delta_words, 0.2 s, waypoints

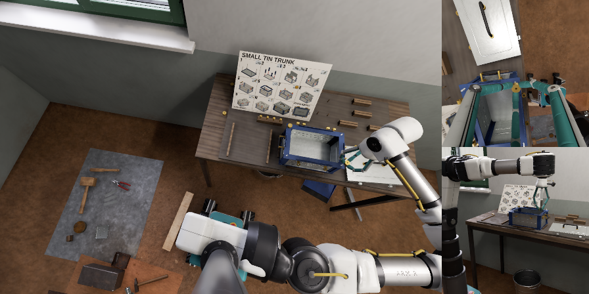R 529 881 272, -1 100 -2, -75 -2 -66, 14, tips 0 -12 199, 13 8 199, -11 7 199. Base. Camera 1051, -1 93 36, 100 1 0

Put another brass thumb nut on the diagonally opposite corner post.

R left 1 down 17 away 2 tipleft 1 close 14t500511496i482490492m518492493 B500501500
